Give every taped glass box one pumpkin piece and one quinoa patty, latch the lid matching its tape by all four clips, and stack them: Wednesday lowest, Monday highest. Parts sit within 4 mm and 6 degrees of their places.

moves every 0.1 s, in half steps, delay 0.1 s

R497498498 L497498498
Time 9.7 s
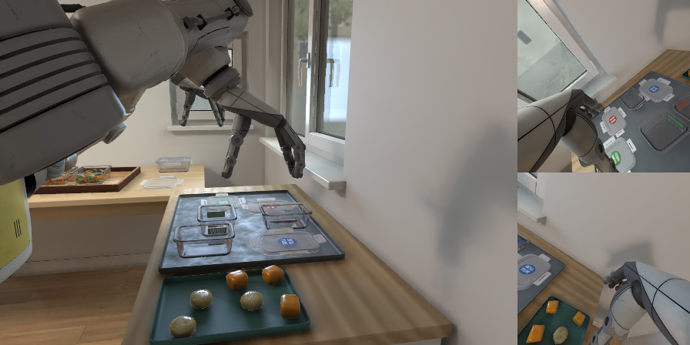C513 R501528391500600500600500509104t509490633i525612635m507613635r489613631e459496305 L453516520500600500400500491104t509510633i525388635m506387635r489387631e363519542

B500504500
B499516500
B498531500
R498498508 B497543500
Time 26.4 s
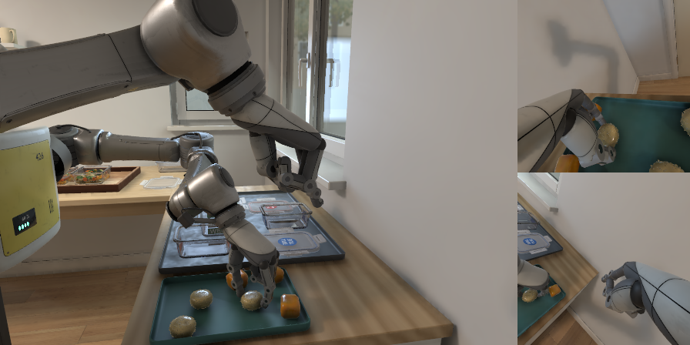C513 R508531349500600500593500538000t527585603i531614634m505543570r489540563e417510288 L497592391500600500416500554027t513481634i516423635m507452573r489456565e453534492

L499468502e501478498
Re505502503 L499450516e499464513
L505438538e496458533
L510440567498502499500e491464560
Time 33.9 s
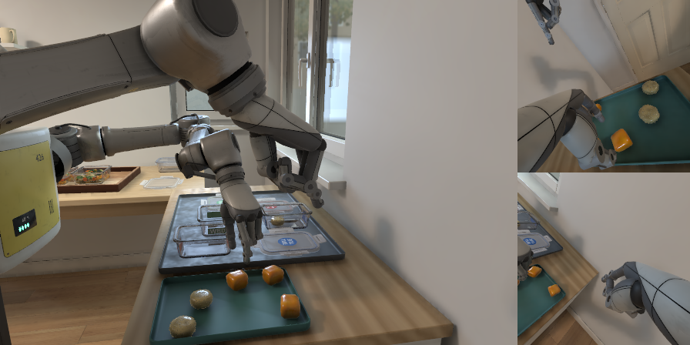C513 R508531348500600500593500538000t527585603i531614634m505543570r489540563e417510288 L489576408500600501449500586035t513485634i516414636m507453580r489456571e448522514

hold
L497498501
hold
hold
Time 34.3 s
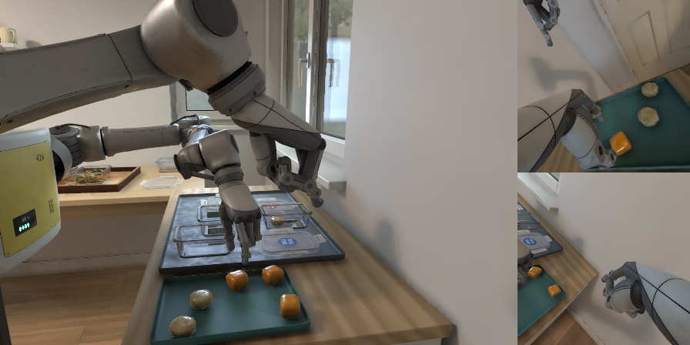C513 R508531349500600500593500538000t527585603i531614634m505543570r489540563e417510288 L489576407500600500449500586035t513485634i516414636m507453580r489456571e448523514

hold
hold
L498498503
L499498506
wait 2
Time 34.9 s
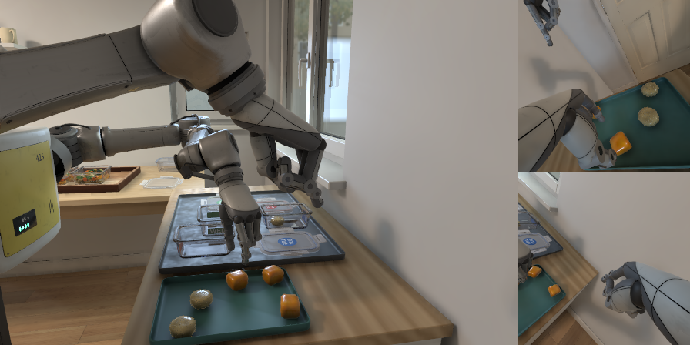C513 R508531348500600500593500538000t527585603i531614634m505543570r489540563e417510288 L489576408500600500449500586035t513485634i516414636m507453580r489456571e448523514

L497502501
L497516501
L500532500e503514495
L500548500e504528493
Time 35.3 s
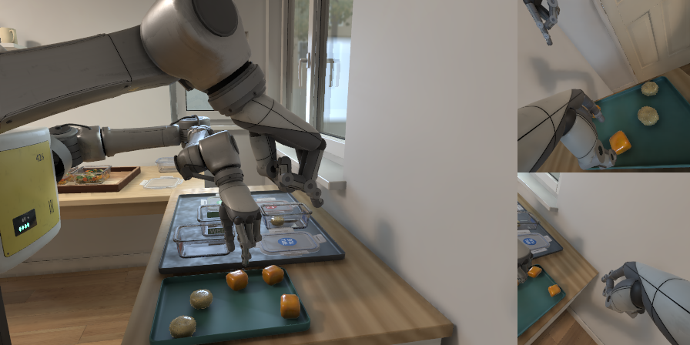C513 R508531348500600500593500538000t527585603i531614634m505543570r489540563e417510288 L489578407500600500449500586035t513485634i516414636m507453580r489456571e448524514

L499554502
L496544502
L496524502i500502500
L497510501t501496500i500505500
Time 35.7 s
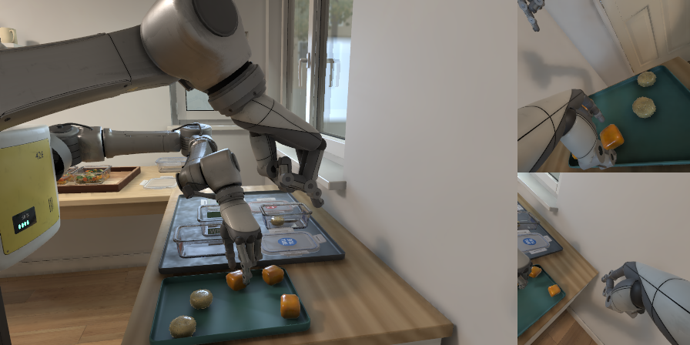C513 R508531349500600500593500538000t527585603i531614634m505543570r489540563e417509288 L489588407500600500449500586035t513485634i516414636m507453580r489456571e448531514

L497506501t501493500i500509500
Lt502490500i500510500
Lt501491500i500511500
Lt501491500i500511500
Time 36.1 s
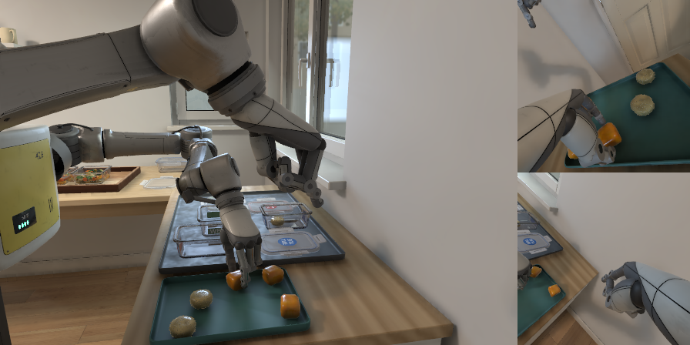C513 R508531348500600500593500538000t527585603i531614634m505543570r489540563e417509288 L489590407500600500449500586022t514477634i516424636m507453580r489456571e448531514

Lt499502500i500502499
L499496502t500498499i501505498m500500499r500500498
L498480503t500497499m500500497r500500497
L499462506t500493499i500505499m500500496r500500497
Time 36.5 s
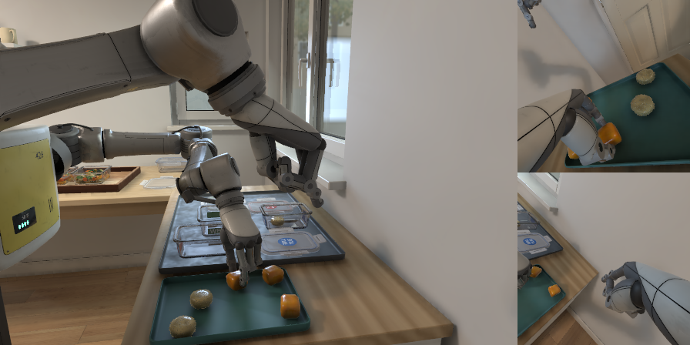C513 R508531348500600500593500538000t527585603i531614634m505543570r489540563e417509288 L489589407500600500449500586020t514477634i517427635m507453579r489456570e448530514

L506450520r500500497
L517446541500496500500m500500497r500500497
L528458569500494500500t500495499
L535474588499492502500t500495499i501506499m500499498r500499498
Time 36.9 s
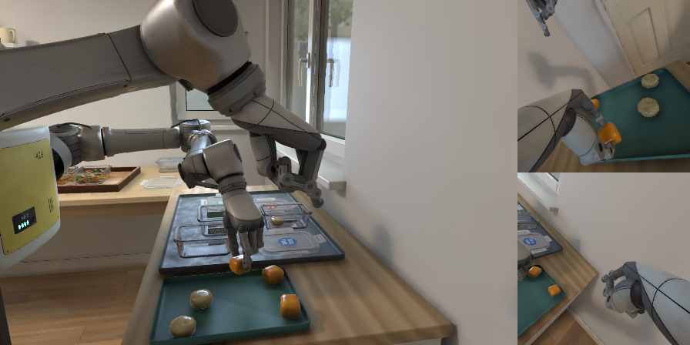C513 R508531348500600500593500538000t527585603i531614634m505543570r489540563e417509288 L492579413501600500447500585019t514476634i516427635m507453575r489456566e446524520

L540484595499492502500e475486553
L542486596500492500500e473486551
L540484595501492498500e475490544
L540484595502492501500e475490541
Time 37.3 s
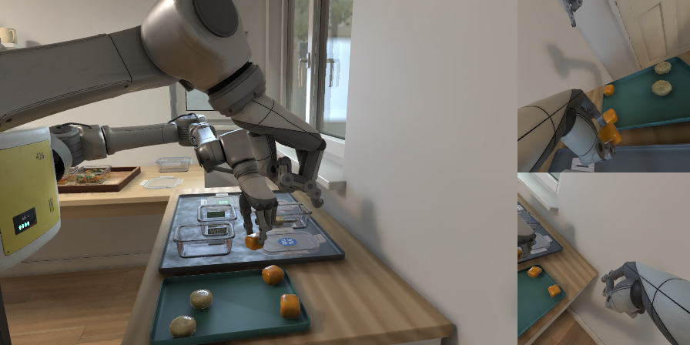C513 R508531349500600500593500538000t527585603i531614634m505543570r489540563e417510288 L501576433500600499443501582019t514476634i516428635m507452573r489455565e440521532

L540486595502492501500e475490536
L540484595500492500500
L540484595500490500500
L542484596501490498500
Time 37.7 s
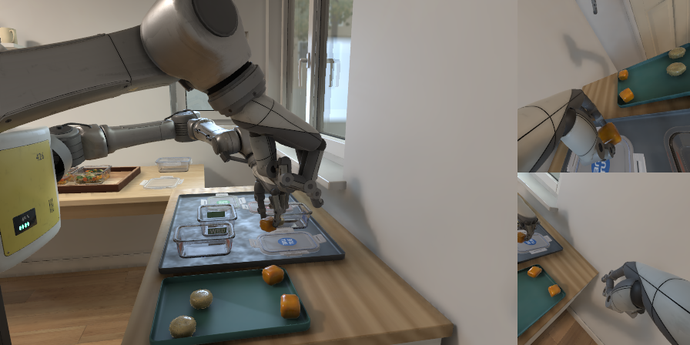C513 R508531348500600500593500538000t527585603i531614634m505543570r489540563e417510288 L510573454500600499438500578019t514476634i516428635m507452573r489455565e434519540

L540484595501492498500
L540484595500492500500
L540488595502492501500
L541490593503492499500e494498506
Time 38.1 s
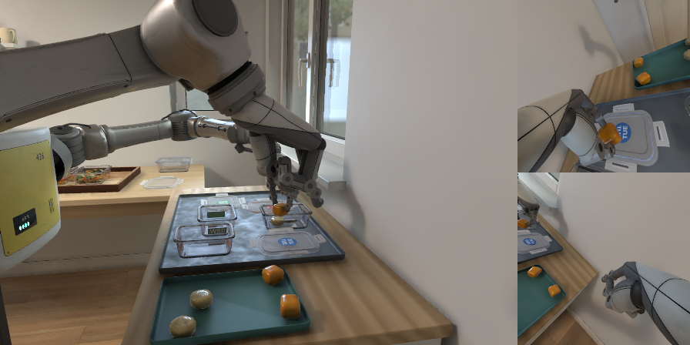C513 R508531349500600500593500538000t527585603i531614634m505543570r489540563e417510288 L518570472500600499433500575019t514476634i516428635m507452573r489455565e431520544

L540492595501492498500e498500503
L536492590500492500500e500506500
L527496571500492500500e505508496
L518498547
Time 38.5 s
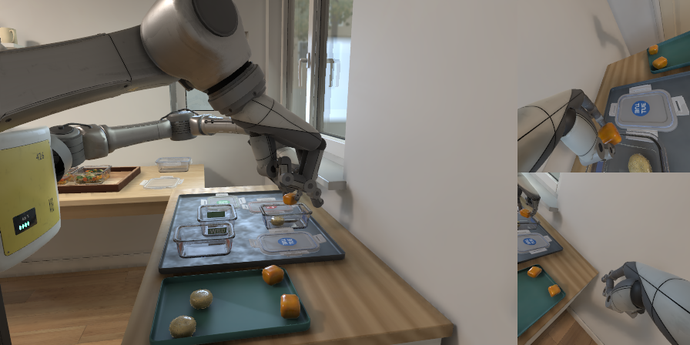C513 R508531349500600500593500538000t527585603i531614634m505543570r489540563e417510288 L528569494499600499429500570019t514476634i516428635m507452573r489455565e430520546

L510498522
hold
L497498501
hold
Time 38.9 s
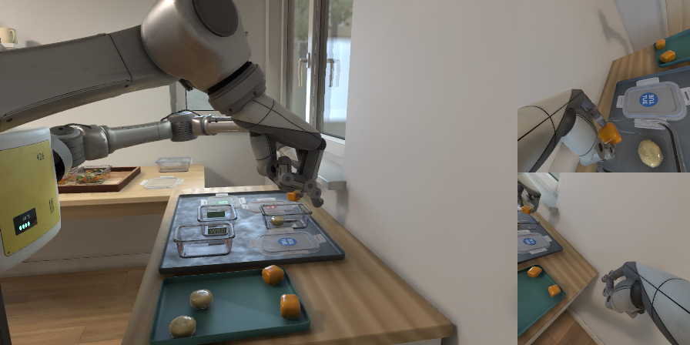C513 R508531349500600500593500538000t527585603i531614634m505543570r489540563e417510288 L530569498500600500428500569019t514476634i516428635m507452573r489455565e430520545

hold
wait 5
L498514499
L498532499
L497554501
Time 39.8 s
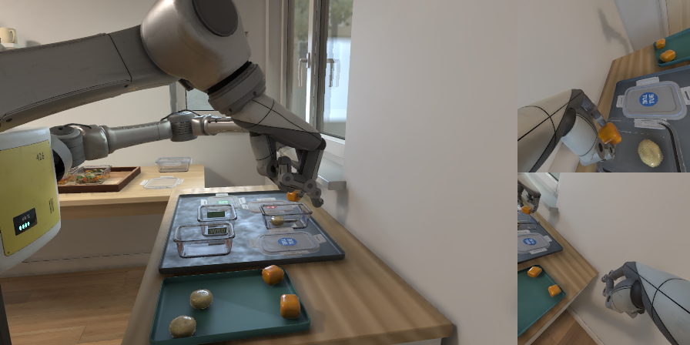C513 R507531349500600500593500538000t527585603i531614634m505543570r489540563e417510288 L530571498500600500428500569019t514476634i516428635m507452573r489455565e430522545

L497566501
L497566501
L497552501e506522494
L497530501e506514494
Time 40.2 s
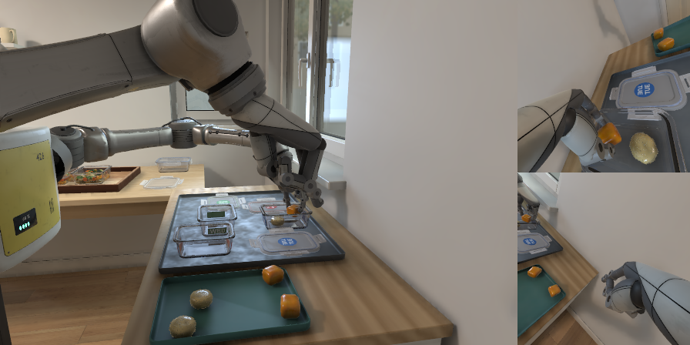C513 R508531349500600500593500538000t527585603i531614634m505543570r489540563e417510288 L530585498499600500428500569019t514476634i516428635m507452573r489455565e431529546

L497514501t500496499i500503499e506512494
L497506501t500499500i500501500e506508494
L497504501t500501500i500499500
hold
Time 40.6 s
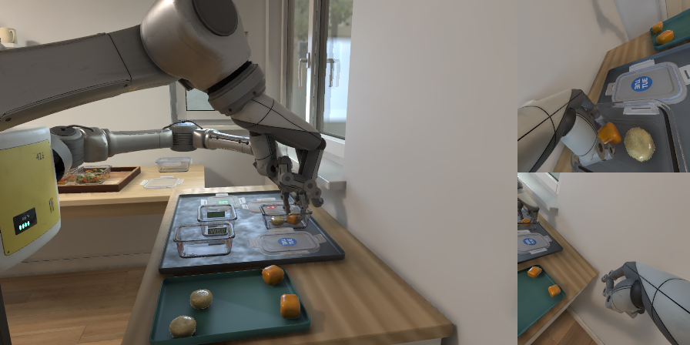C513 R508531349500600500593500538000t527585603i531614634m505543570r489540563e417510288 L530589498500600500428500569020t514476634i516427635m507452573r489455565e431530546

Lt500501500i500499500
Lt500501500
Lt499503500i500497500
Lt499505500i500493500m500500502r500501502
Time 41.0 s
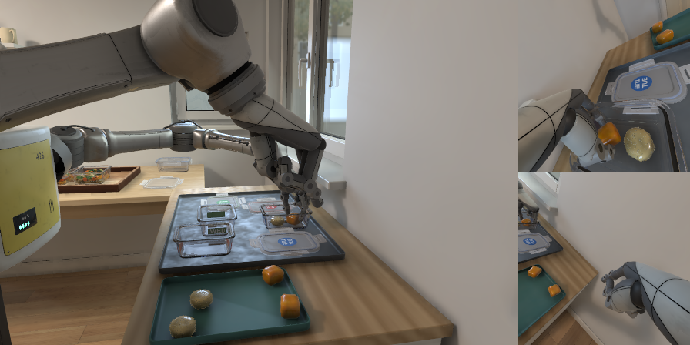C513 R508531349500600500593500538000t527585603i531614634m505543570r489540563e417510288 L530589498500600500428500569023t514478634i516425635m507452573r489455565e431530546

L497490501t499503500i500494500m500501504r500501504
L497474501t500501500m500501505r500501505
L497450498t500499500m500500504
L495430497m500500503r500500502
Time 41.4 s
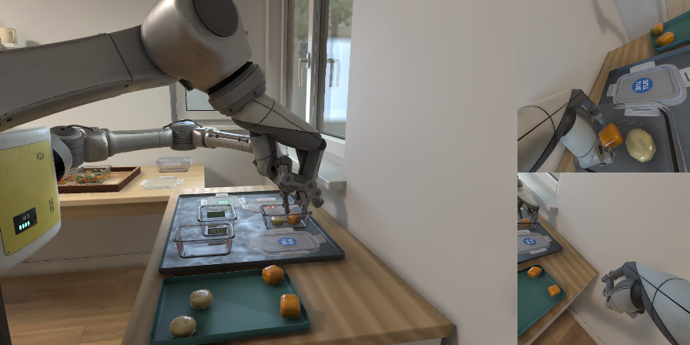C513 R508531349500600500593500538000t527585603i531614634m505543570r489540563e417510288 L530584498500600500428500569029t513481634i516419635m507453578r489457570e430527546

L487430480t500502500i500497500
L473450455t499506500i500493500r500500501
L462474432500502500500t499507500i500493500e499476497
L451492416500502500500i500495500
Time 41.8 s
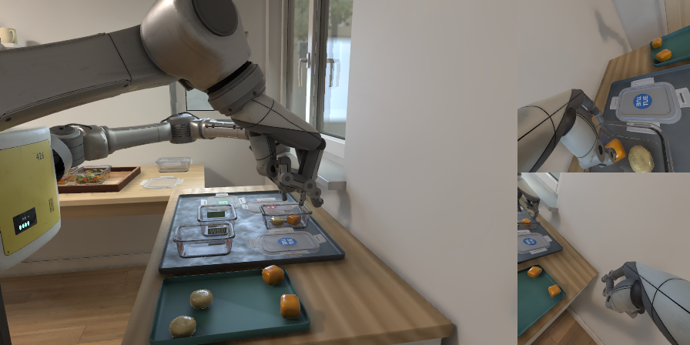C513 R508531349500600500593500538000t527585603i531614634m505543570r489540563e417510288 L525573489500600500428500569036t513485634i516413636m507453580r489457571e429521547

L447498406500502500500
L444502404
L445502403
L445504403500502500500
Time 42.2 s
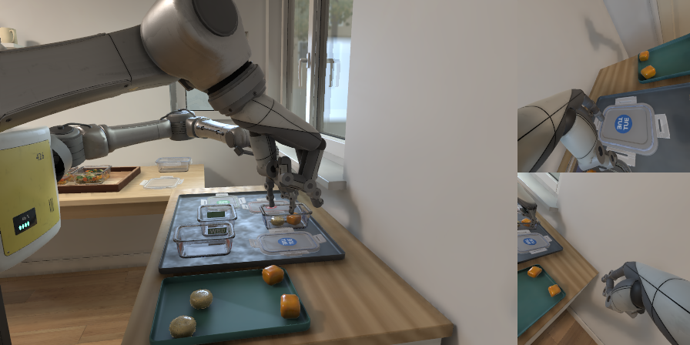C513 R508531349500600500593500538000t527585603i531614634m505543570r489540563e417510288 L514573468500600500429500570039t512488634i516411636m507453580r489457571e430519545

L444506404500504500500
L446506405e522500471
L446504405497502501500
L446504405
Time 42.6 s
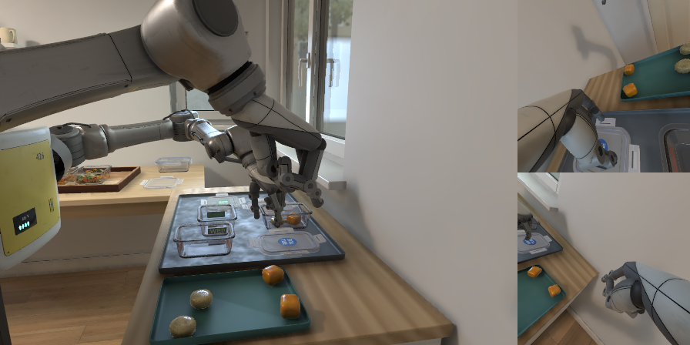C513 R508531349500600500593500538000t527585603i531614634m505543570r489540563e417510288 L503575448500600501430500571039t512488634i516411636m507453580r489457571e435519539

L444504404499502502500
L445504403
L447504404500502500500
L446504405498502499500e532508440
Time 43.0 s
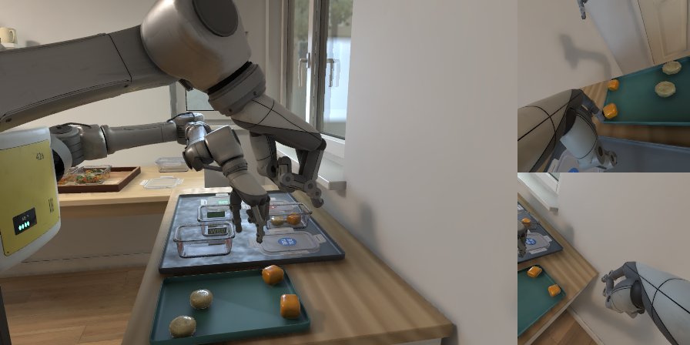C513 R508531348500600500593500538000t527585603i531614634m505543570r489540563e417510288 L491576426500600501431499572039t512488634i516411636m507453580r489457571e442522528

L444504407498502499500
L444504407500502500500
L446506405500502500500
L446506405
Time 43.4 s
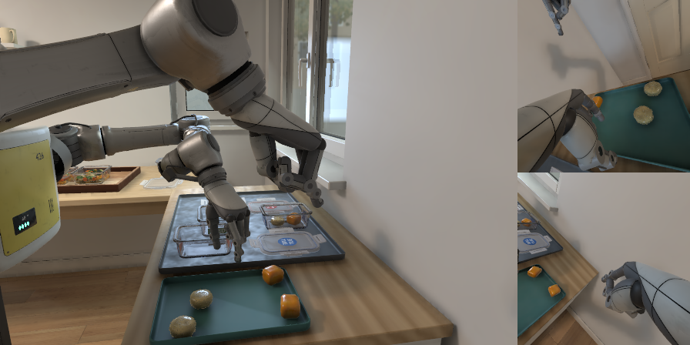C513 R508531348500600500593500538000t527585603i531614634m505543570r489540563e417510288 L480577406500600501431500573039t512488634i516411636m507453580r489457571e448523513

L453504420498502499500
L465502443
L478500468
hold
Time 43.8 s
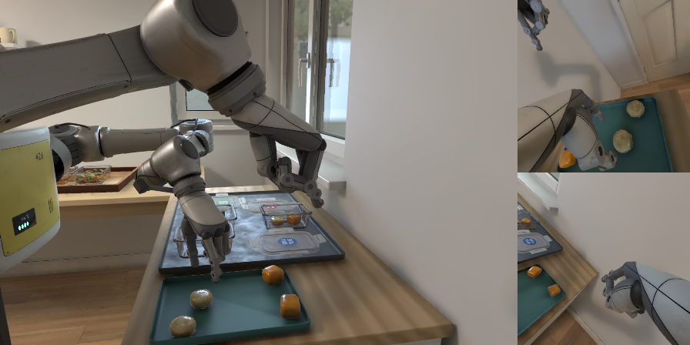C513 R508531348500600500593500538000t527585603i531614634m505543570r489540563e417510288 L472578392500600500432500573039t512488634i516411636m507453580r489457571e452525501

L496498500
Le500496500
hold
L499498502500502500500
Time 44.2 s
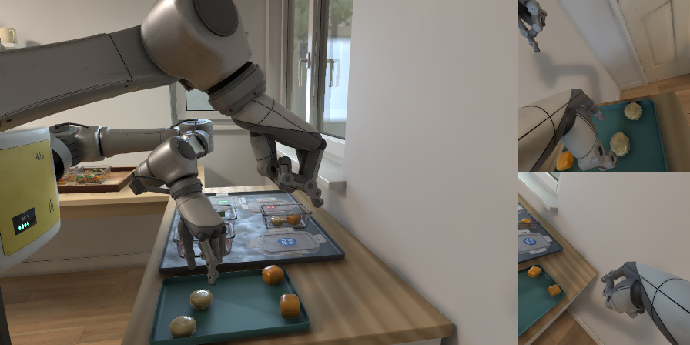C513 R508531349500600500593500538000t527585603i531614634m505543570r489540563e417510288 L472578392500600500432500573039t512488634i516411636m507453580r489457571e452524500

hold
hold
L499514502
L499532502
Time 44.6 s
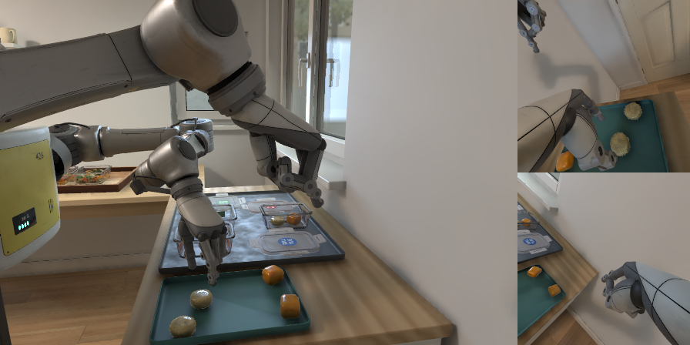C513 R508531348500600500593500538000t527585603i531614634m505543570r489540563e417510288 L472579392500600500433500574039t512488634i516411636m507453580r489457571e452525501

L498550503
L498554503
L496542502
L497524501t500497500i500502500
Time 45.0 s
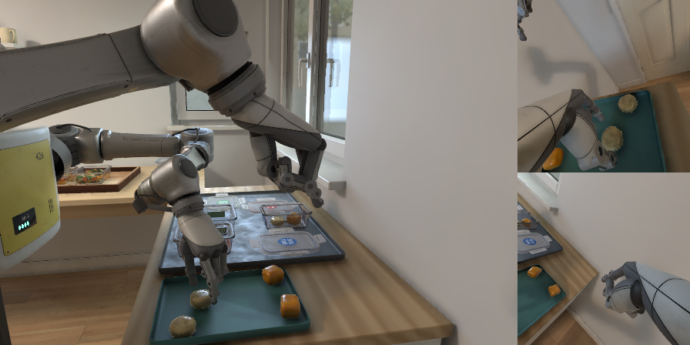C513 R508531349500600500593500538000t527585603i531614634m505543570r489540563e417510288 L472590392500600500433500574039t512488634i516411636m507453580r489457571e452533500

L497512501t501494500i500505500
L499506502t501491500i500508500
Lt501491500i500510500
Lt501492500i500511500
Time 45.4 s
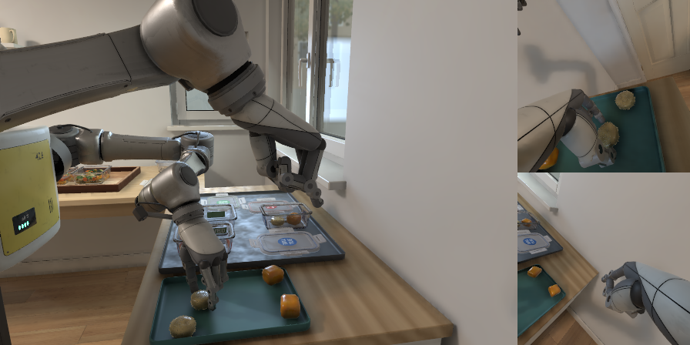C513 R508531348500600500593500538000t527585603i531614634m505543570r489540563e417510288 L472592392500600500433500574028t514480634i516418636m507453580r489457571e452535500

Lt499503500i500502500
Lt500499499i501504499m500500498r500500498
L496496502t500498499m500500497r500500497
L496480502t500493499i500506499m500500496r500500497
